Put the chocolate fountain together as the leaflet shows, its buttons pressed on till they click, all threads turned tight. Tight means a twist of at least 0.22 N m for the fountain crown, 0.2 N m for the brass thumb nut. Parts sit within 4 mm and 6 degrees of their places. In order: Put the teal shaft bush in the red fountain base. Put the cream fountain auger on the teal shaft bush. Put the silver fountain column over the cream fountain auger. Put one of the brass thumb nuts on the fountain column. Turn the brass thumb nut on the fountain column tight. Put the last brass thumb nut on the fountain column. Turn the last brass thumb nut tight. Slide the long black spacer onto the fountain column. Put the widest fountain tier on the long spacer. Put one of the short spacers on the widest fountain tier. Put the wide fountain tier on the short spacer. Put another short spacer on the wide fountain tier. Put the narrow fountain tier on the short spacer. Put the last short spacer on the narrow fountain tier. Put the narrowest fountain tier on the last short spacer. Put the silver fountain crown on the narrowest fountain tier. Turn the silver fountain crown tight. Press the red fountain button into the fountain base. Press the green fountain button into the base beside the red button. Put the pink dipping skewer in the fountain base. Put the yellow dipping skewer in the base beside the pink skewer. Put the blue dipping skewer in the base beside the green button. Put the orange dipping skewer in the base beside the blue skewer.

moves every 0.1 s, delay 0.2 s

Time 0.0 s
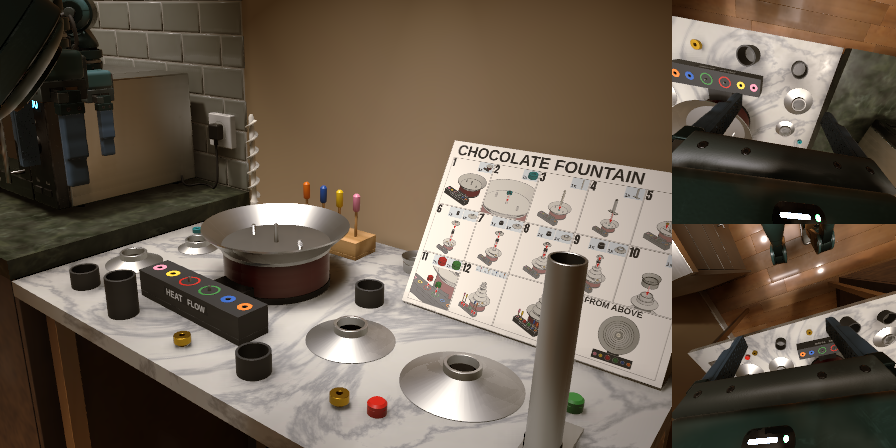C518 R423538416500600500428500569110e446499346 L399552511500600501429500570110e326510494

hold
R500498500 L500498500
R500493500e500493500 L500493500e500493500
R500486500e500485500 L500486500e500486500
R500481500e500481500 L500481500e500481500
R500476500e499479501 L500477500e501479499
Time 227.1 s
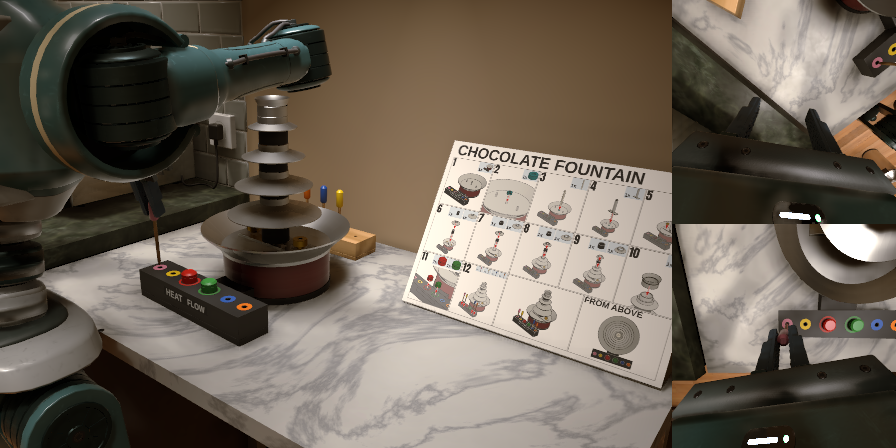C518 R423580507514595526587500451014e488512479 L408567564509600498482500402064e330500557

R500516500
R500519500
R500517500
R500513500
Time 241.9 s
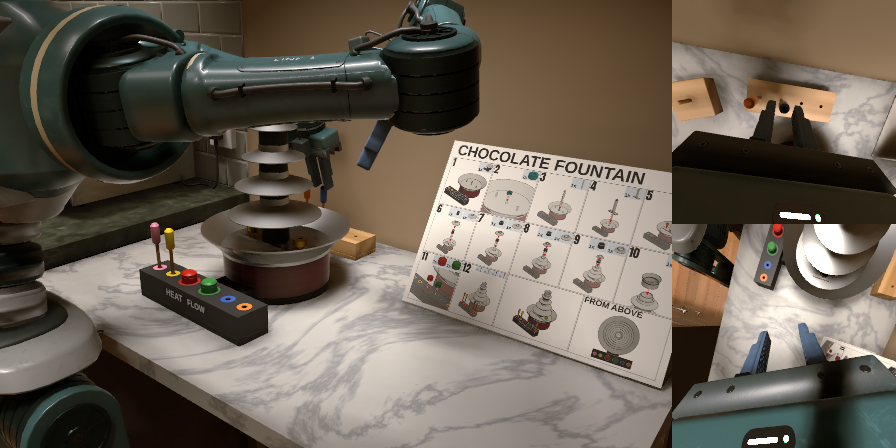C518 R512549474459591508518500598040e522511396 L497587571520596521572500430024e415516541

L501509501501500500500
hold
L500500500
hold
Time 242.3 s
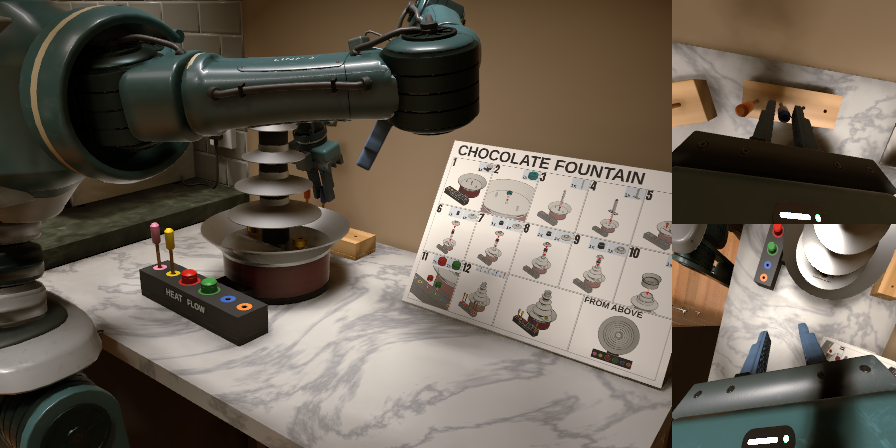C518 R511549474459591508518500598040e522511396 L498591571520596521572500430024e416519540

L500500500500500500476
L500500500
hold
hold
hold
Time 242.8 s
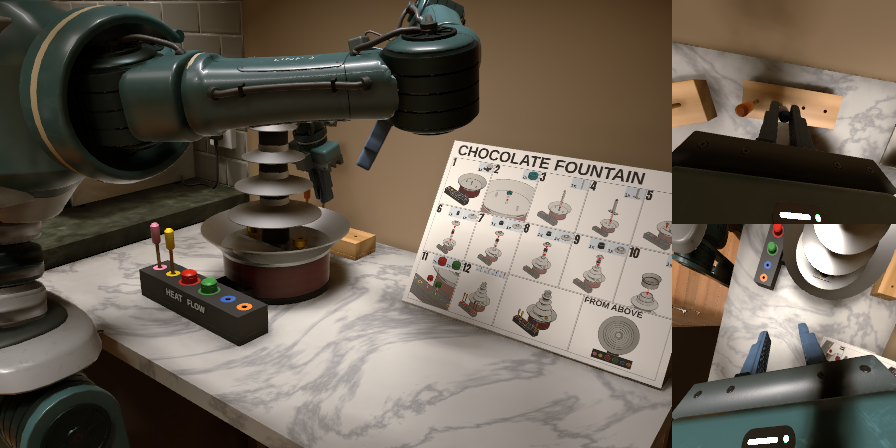C518 R511549474459591508518500598040e522511396 L498591571520596521572500430014e416519540

hold
L500497500
L500486500
L500472499500501499500
L498463495
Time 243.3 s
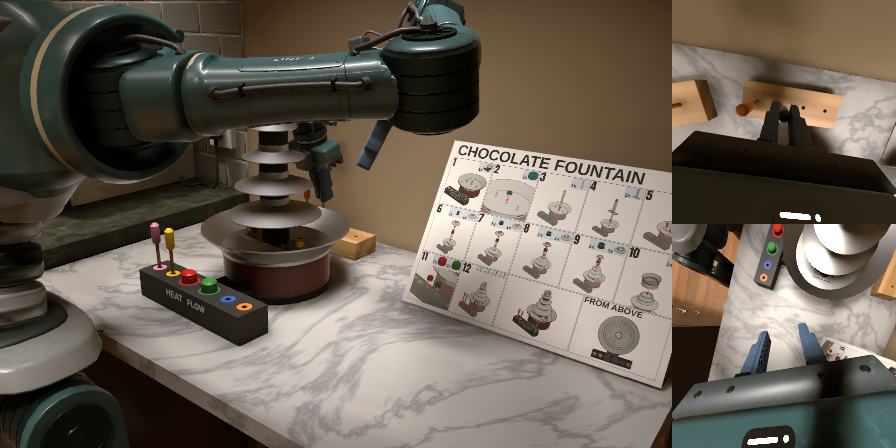C518 R511549474459591508518500598040e522511396 L498590571520596521572501430013e416519540

L496458490501502499500e488465508
L494455484502503498500e484460508
L492453480502504498500e481461507
L491453479501504498500e481464504
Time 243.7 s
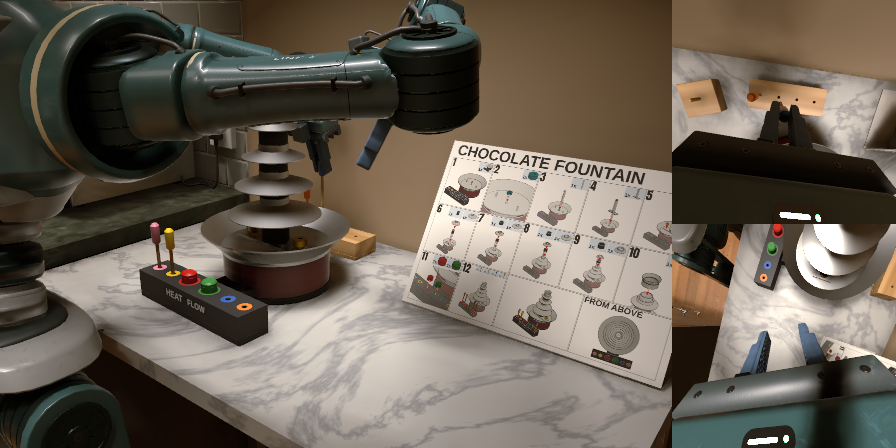C518 R511549474459591508518500598040e522510396 L496570567523595523570500428013e410503544

L492452479501504498500
L492452478502504498500
L492452478502504498500
L491452478501505499500
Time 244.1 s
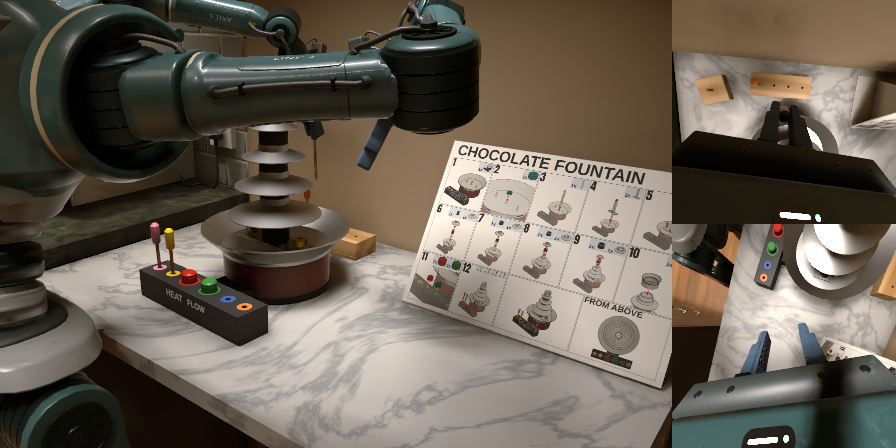C518 R511549474459591508518500598040e522511396 L492549558528593524565500424013e402487545

L491454478501505499500
L492454477501505499500
L492454476500505499500
L491454476500505500500
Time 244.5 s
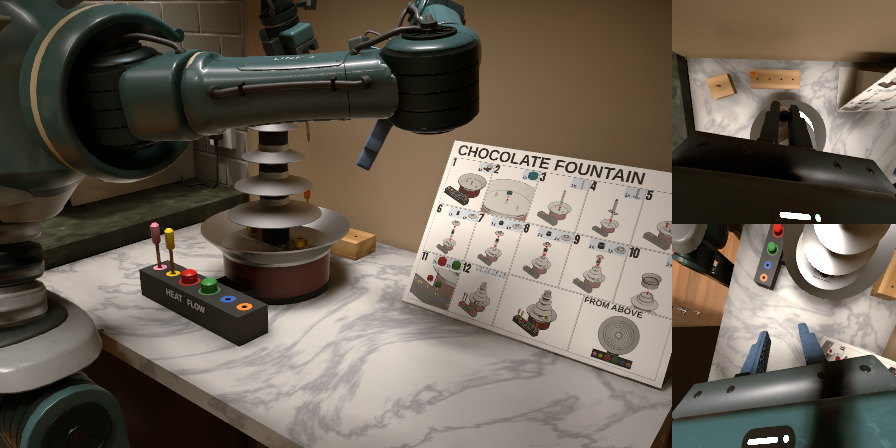C518 R511549474459591508518500598040e522511396 L488528548532592524559500419013e395476543

L490455475499505501500
L489457471498506502500
L487461467497507504500
L485470461497508506500e498483485
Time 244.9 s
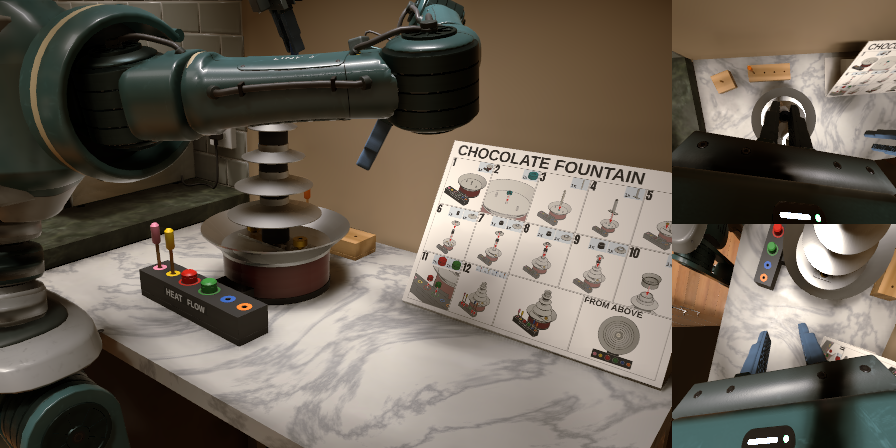C518 R511549474459591508518500598040e522511396 L483508536533592520552500415013e392468538

L483481455496509507500e498485486
L481497453497510506500e496491492
L481510453498510504500
L483523458499508502500
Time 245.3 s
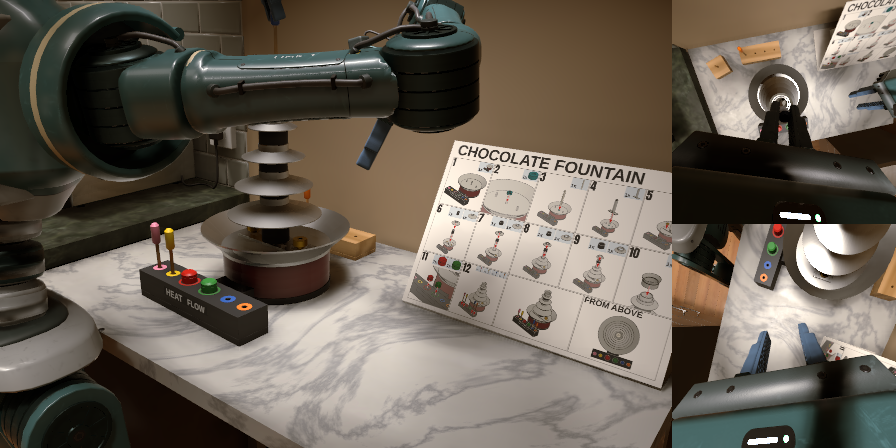C518 R511549474459591508518500598040e522510396 L475500517526596512540500408013e390462533

L485532462499506501500
L488539467499505501500
L490543471499504501500
L492546475500503500500
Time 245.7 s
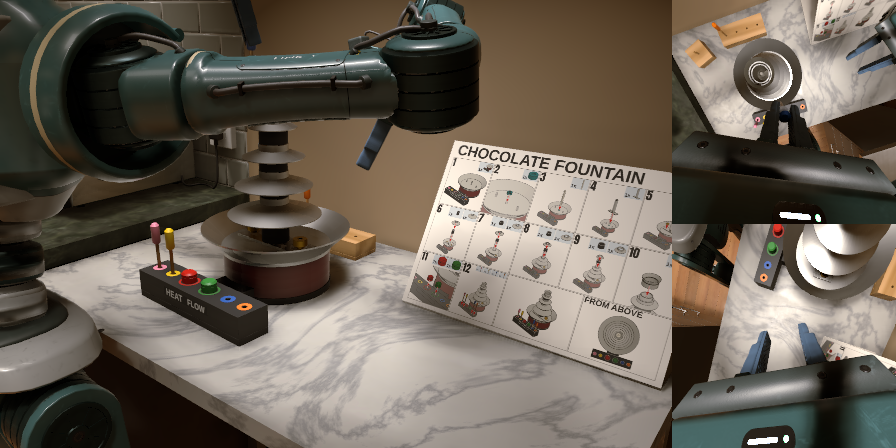C518 R511548474459591508518500598040e522510396 L468513500525596509530501405013e389462534

L493547478
L494548479500501499500
L494548479e516504493
L494548481500501499500e518504489
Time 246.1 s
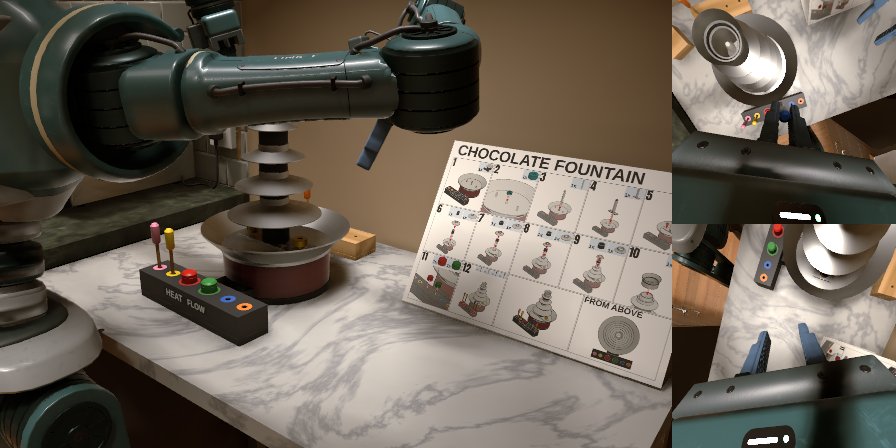C518 R511548474459591508518500598040e522510396 L465532491525596508528501404013e393464533

L495548482
L495549482500500499500
L496549483
L496548484500500499500
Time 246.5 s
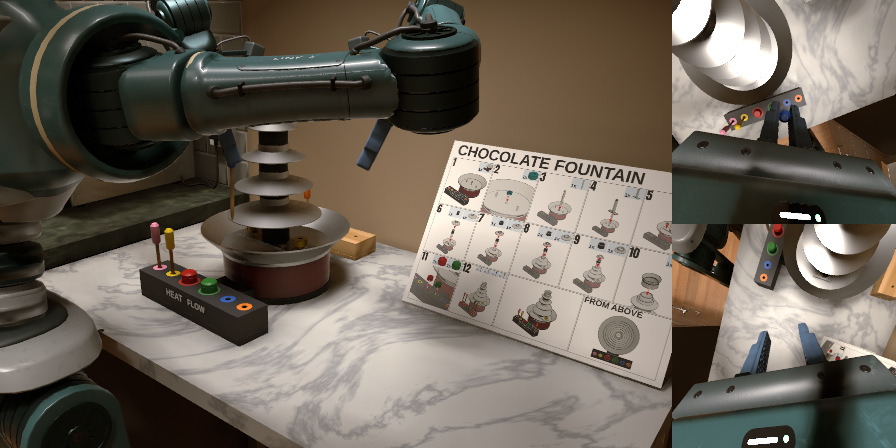C518 R511549474459591508518500598040e522511396 L462553482526596508527500404013e401467529

L497545485500500498500
L497535490
L498524495
L500512499e508510500
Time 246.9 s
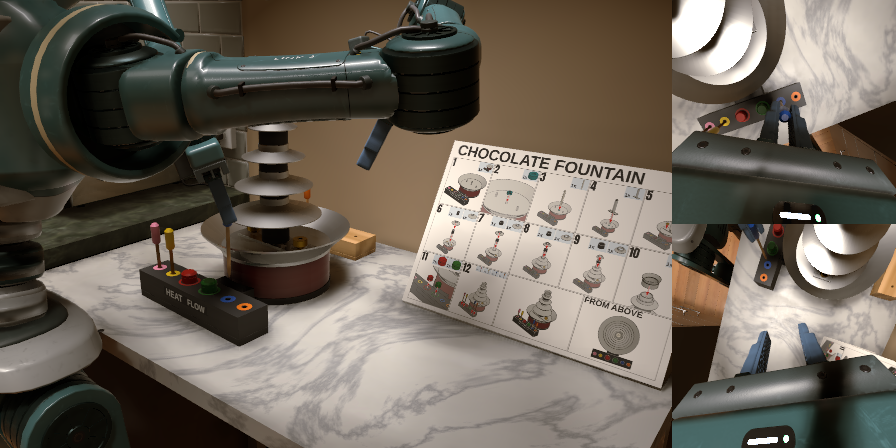C518 R512549474459591508518500598040e522510396 L460575475528596508527500404013e415473520

L500503500
L500500500
hold
L500500500500500500508
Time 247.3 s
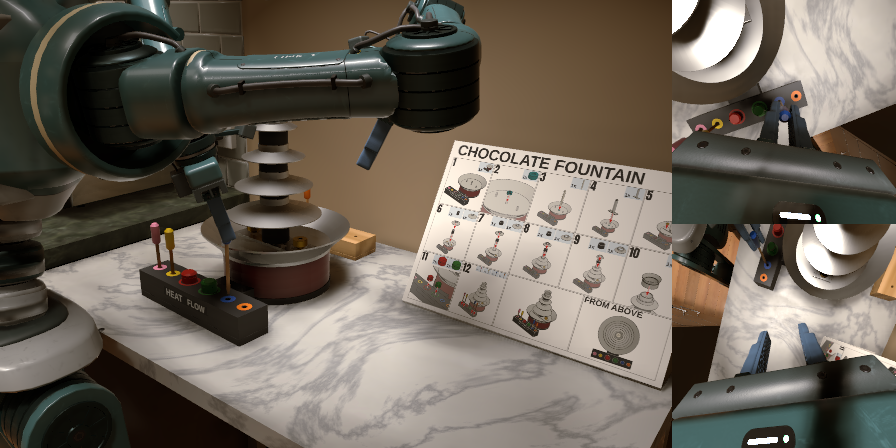C518 R511549474459591508518500598040e522510396 L460579475528596508527500404013e417476520

L499501501
L499503501
L499505501e502506502
L500506500e503509505
L500508501e504512506
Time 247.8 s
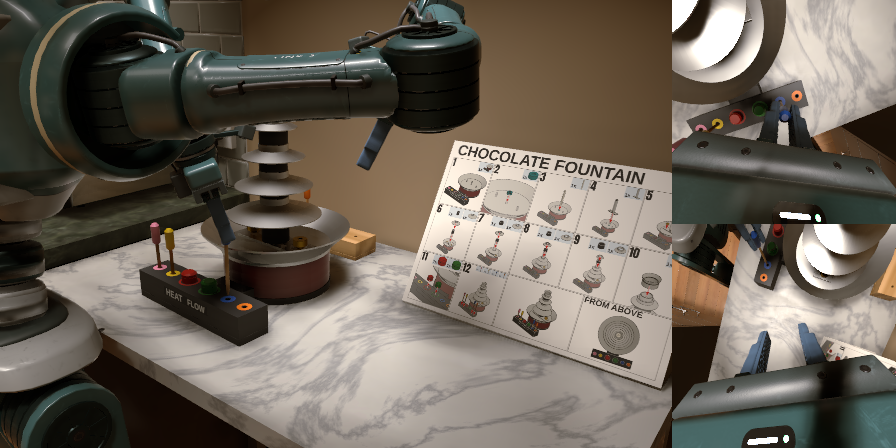C518 R511549474459591508518500598040e522510396 L460580475529596508527500404014e417477520

L500511501e505514506
L500516500e508522506
L500519500e508526509
L500517500e506523509
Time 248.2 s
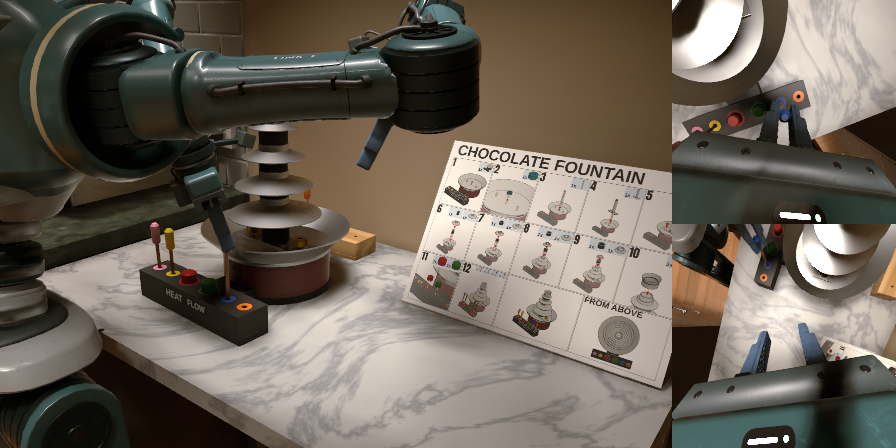C518 R511549474459591508518500598040e522510396 L460583475529596508527500404014e419481522

L500512500e504517506
L500507500
hold
hold
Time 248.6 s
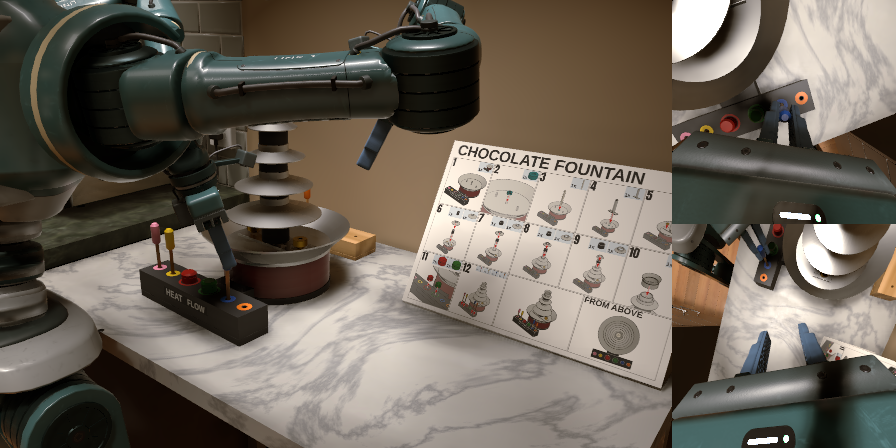C518 R511548474459591508518500598040e522510396 L460591475528596508527500404014e422491526

L500501500501500500520
Le501506502
hold
L500499501
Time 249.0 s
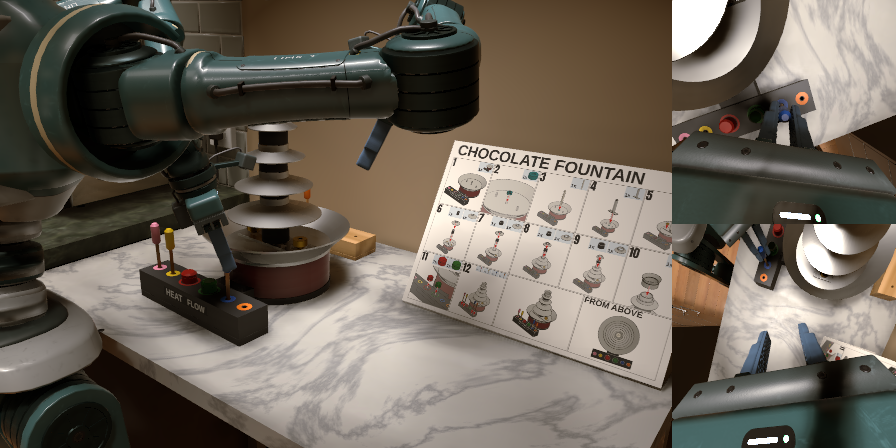C518 R511549474459591508518500598040e522510396 L460591475529595508527501404025e422492526

hold
hold
Le499504504
hold
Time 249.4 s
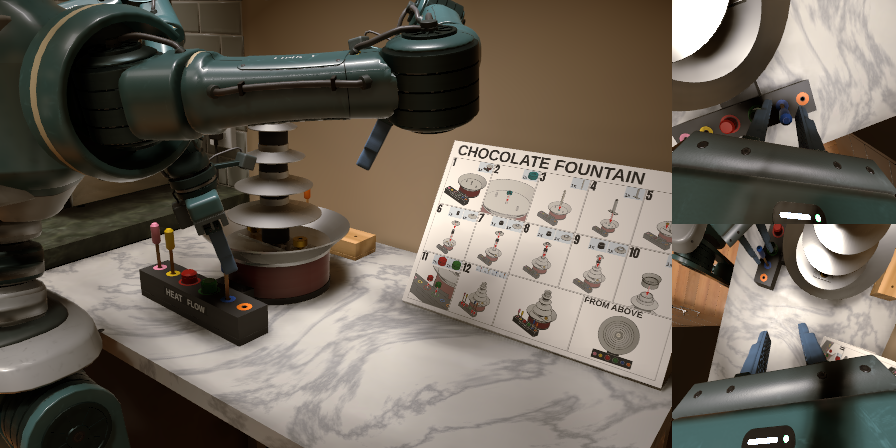C518 R511548474459591508518500598040e522510396 L460591475529595508527500404034e422493527

L500492500e497501505
L500478500
L498468506
L495463517500499499500
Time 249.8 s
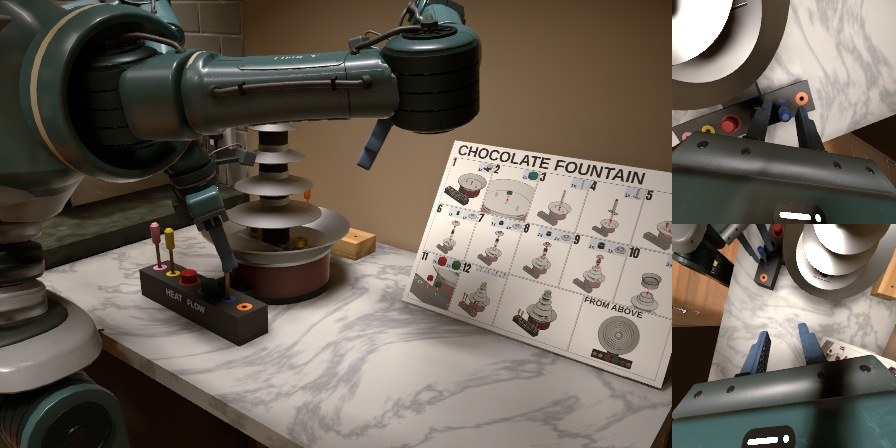C518 R511548474459591508518500598040e522510396 L460586475529595508527500404034e420492529

L493462527500499498500
L491463533501500498500
L491463537501500498500e456478524
L492463538501500498500e453481522
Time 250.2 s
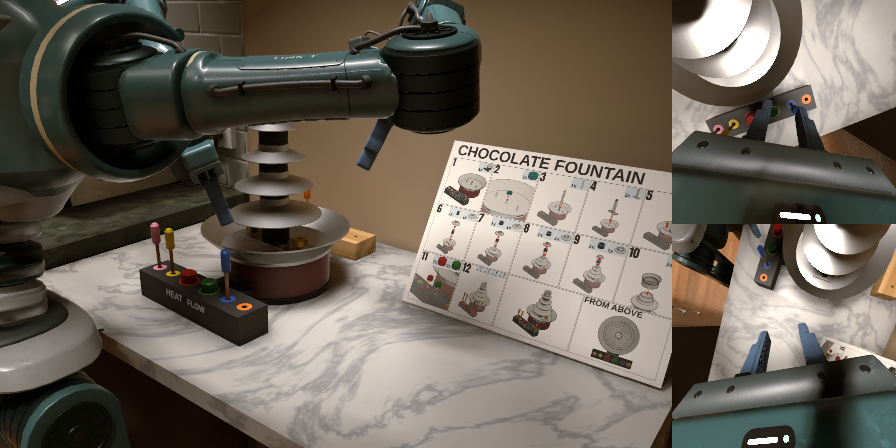C518 R511549474459591508518500598040e522510396 L457570486531595509528500404034e406482539

L493464538501500498500e453487520
L494466539e455493518
L495467540500500499500e457497516
L497469542e461500513
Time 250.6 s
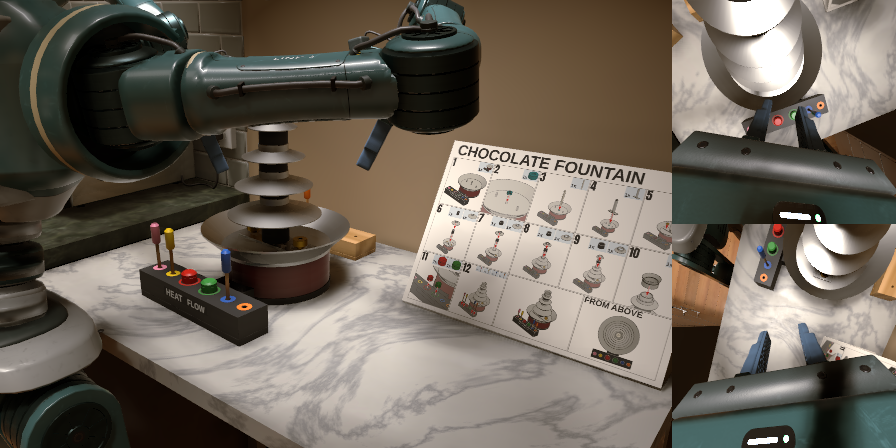C518 R511549474459591508518500598040e522511396 L454553503534594510527500404034e386476548

L501473544500500501500
L506478546500500503500
L512485548
L517493549
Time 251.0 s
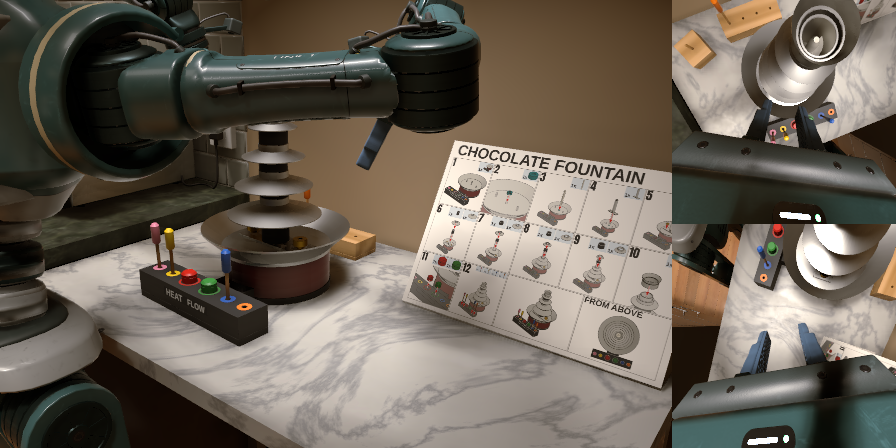C518 R511548474459591508518500598040e522510396 L455541522533594509527500404034e372478553

L521503547501500498500
L525512545502500495500
L526521541502500495500e510516505
L525528537
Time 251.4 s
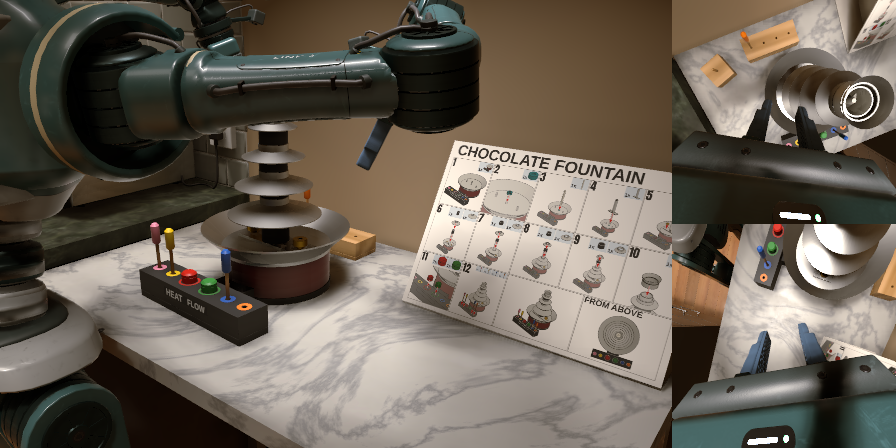C518 R511549474459591508518500598040e522510396 L463540541534593510527500404034e371483556

R500500500 L524532535
L522535534500500500500
L520537532500500502500
L518538531500500503500
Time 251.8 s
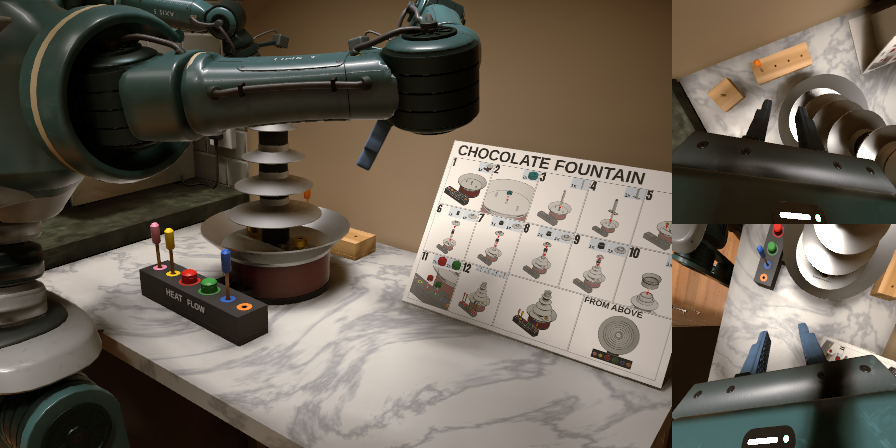C518 R511549474459591508518500598040e522511396 L474553558537592510527500404034e378491558

L518538531499500504500
L517537530499500504500
L514532525499500504500
L511524517500500503500
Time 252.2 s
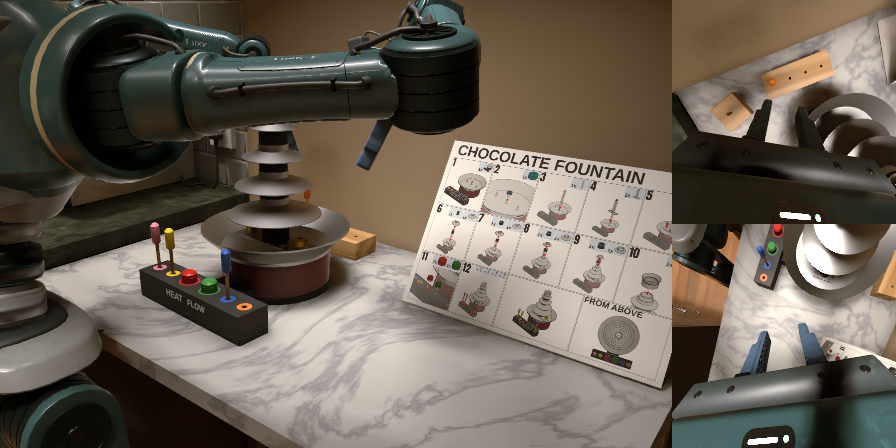C518 R511549474459591508518500598040e522511396 L482571574531595509527500404034e392506557

L507514509500500501500
L503505504
L501500501
hold
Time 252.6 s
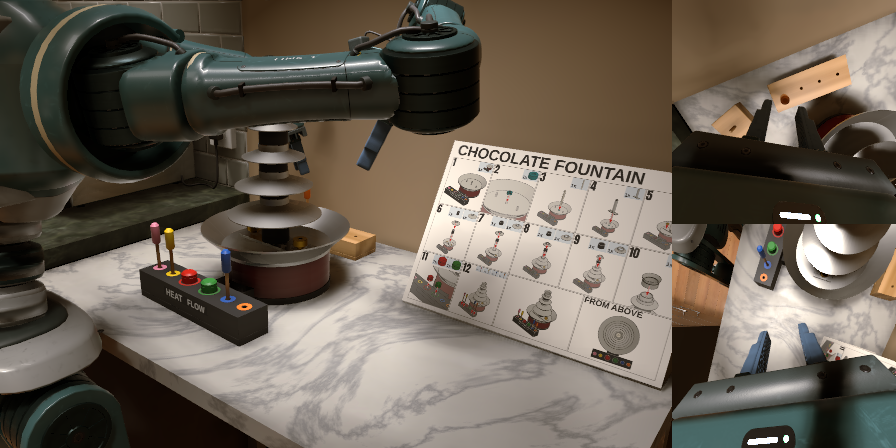C518 R511549474459591508518500598040e522511396 L486578579528596508527500404034e398513554

hold
hold
L503509500500500500490
L506518499
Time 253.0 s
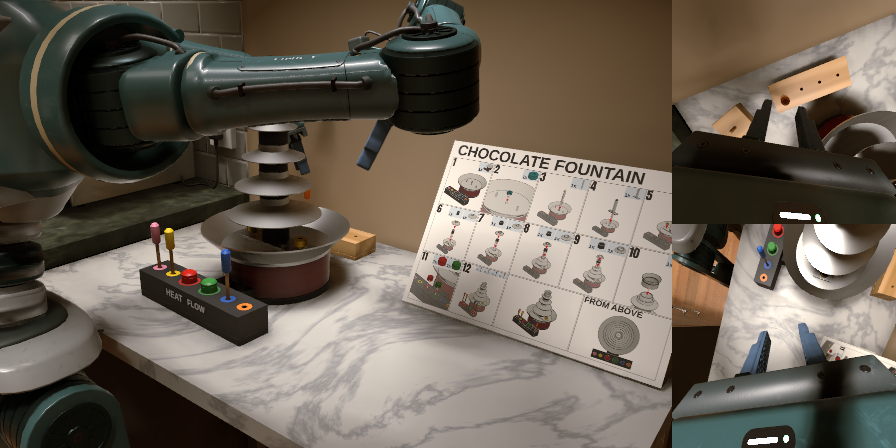C518 R511549474459591508518500598040e522511396 L486578579528596508527500404034e399512554

L506523499500500501500
L505522500
L503520500
L502515501
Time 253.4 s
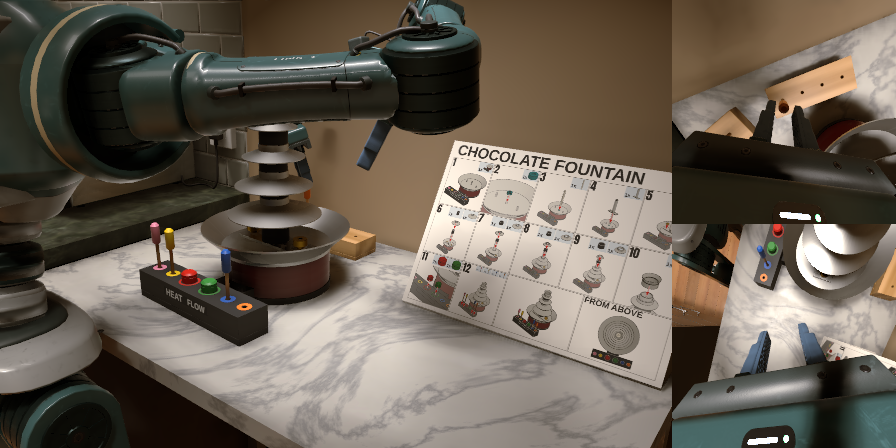C518 R511549474459591508518500598040e522511396 L488585579528596508527500404024e402517553

L501508501
hold
L500500500
hold
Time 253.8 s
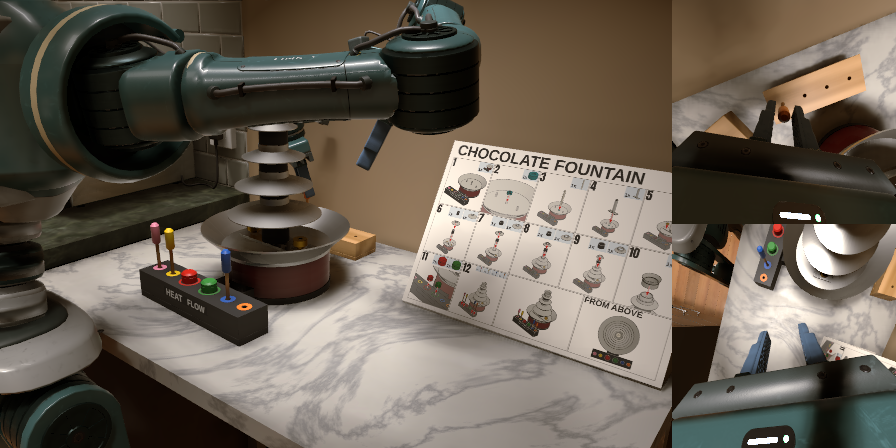C518 R511549474459591508518500598040e522511396 L489591579528596508527500404024e404521551

L500500500500500500476
hold
hold
hold
L500498501
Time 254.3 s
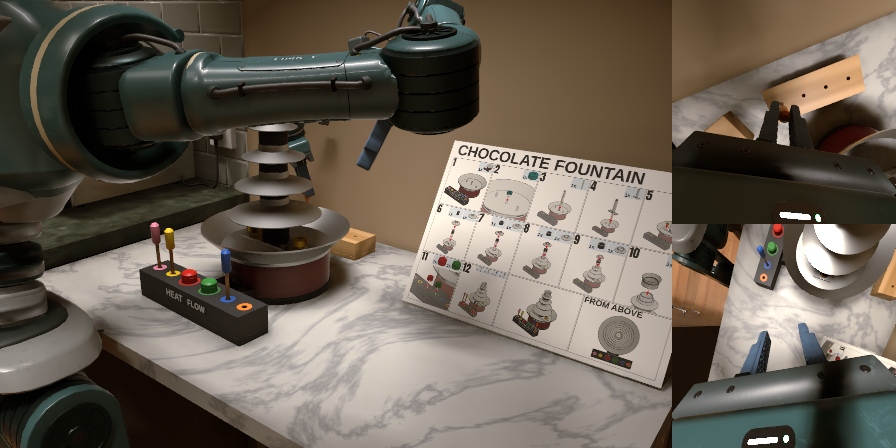C518 R511549474459591508518500598040e522511396 L489591579528596508527500404014e404521551

L500485501
L499471499
L497461495500501499500
L494457490500503498500
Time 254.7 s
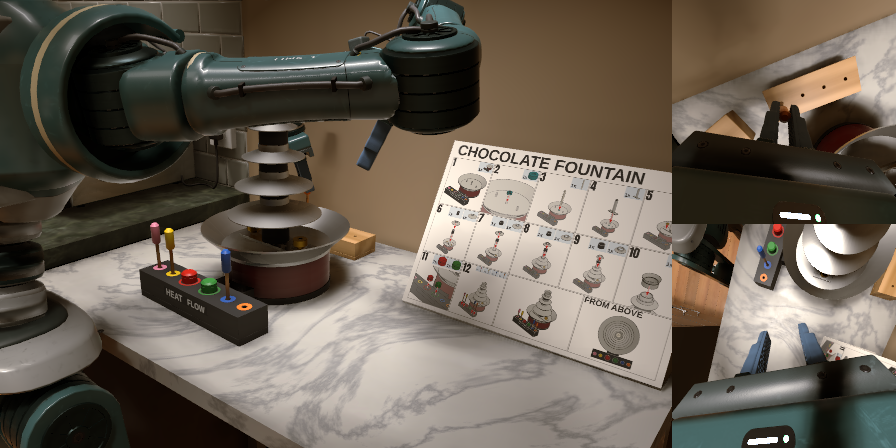C518 R511549474459591508518500598040e522511396 L489586579528596508527500404013e404520551

L491454485501504498500e478467509
L490452481501505498500e478467507
L489450479500505497500e477471506
L489451479500506497500e479472503
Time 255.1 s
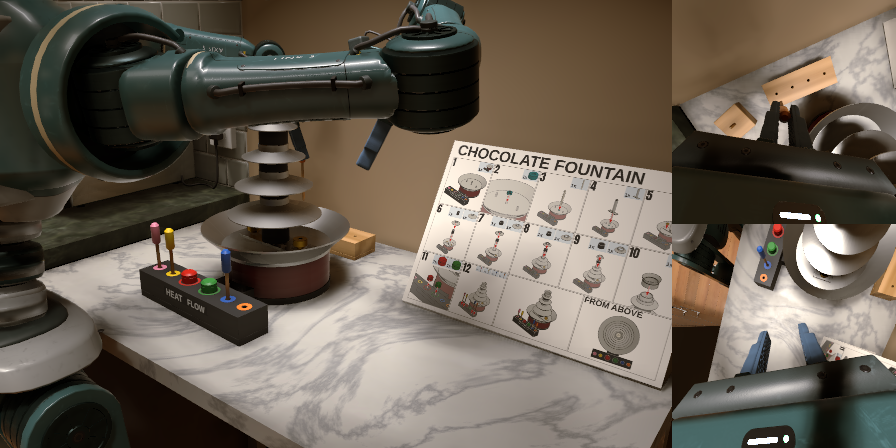C518 R511548474459591508518500598040e522510396 L486567574531595508523501403013e396507555

L490451479500506498500
L490451478500506498500
L490451477500507498500
L490452475499507499500
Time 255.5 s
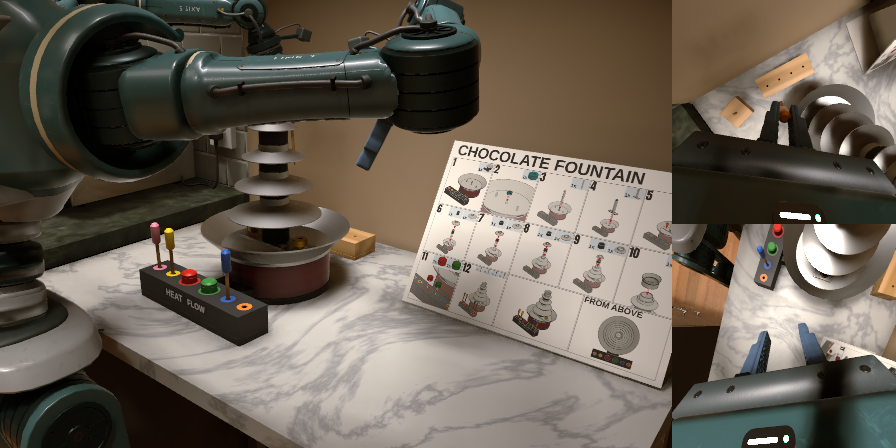C518 R511549474459591508518500598040e522510396 L480542563536593506513501401013e385492556

L491454474499507500500
L492453472500508500500
L493454470500509501500
L494457468500510502500
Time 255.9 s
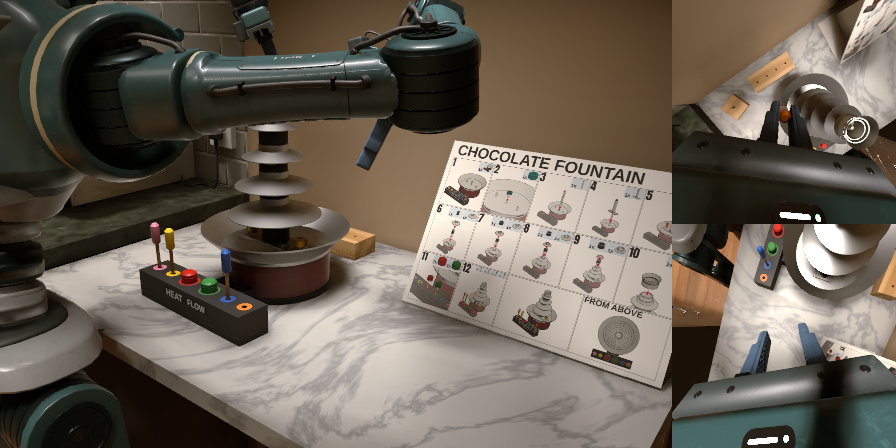C518 R511549474459591508518500598040e522510396 L476521552538593501502501400013e381483554

L495462463500512504500
L497466458500514506500
L498473453501515506500e516482481
L498483449501516505500e514485482
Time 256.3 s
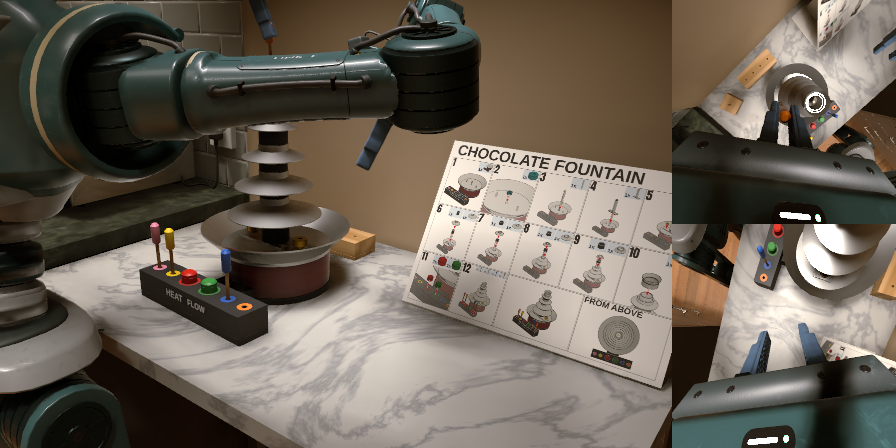C518 R511549474459591508518500598040e522510396 L473504535532595495484500401013e384475548

L498497447500517503500e512492487
L498509448500518502500
L498521453500516501500
L498531458500513500500
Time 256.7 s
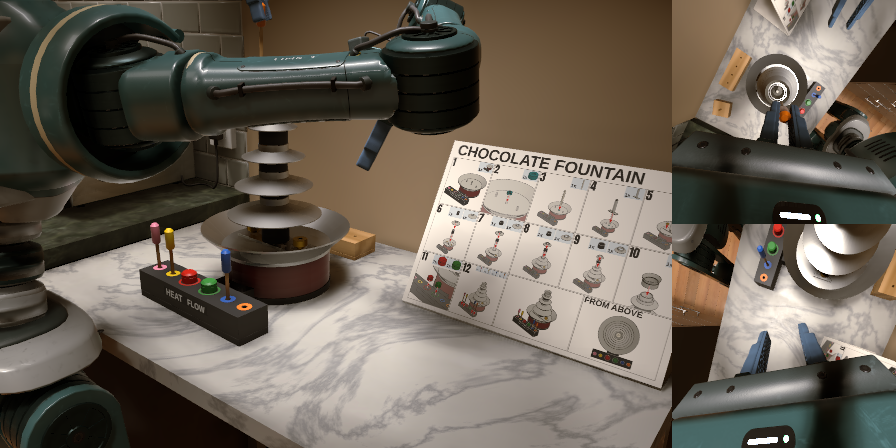C518 R511549474459591508518500598040e522511396 L472502512524596490459501409013e390471542

L498539463499510500500
L498544467499508500500
L498546471499507499500
L498547473499506499500
